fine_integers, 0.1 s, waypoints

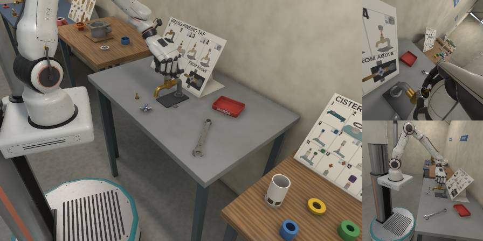R 543 141 974, 1 -3 -100, 57 -82 3, 17, tips 24 37 155, 25 88 156, 9 63 90, -14 59 80, -31 60 73. Base. Camera 223 -875 1570, 28 73 -62, 94 -33 4
54343,14088,97361,29649,9351,18,1704,2445,3692,15491,2517,8788,15562,925,6264,8954,-1443,5932,8032,-3102,5966,7275,0,0,0

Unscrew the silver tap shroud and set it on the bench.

54466,13964,97423,28227,12973,204,243,2457,4633,15222,2615,8197,15341,926,6411,8918,-1479,5997,8029,-3026,5916,7290,20,-51,-2
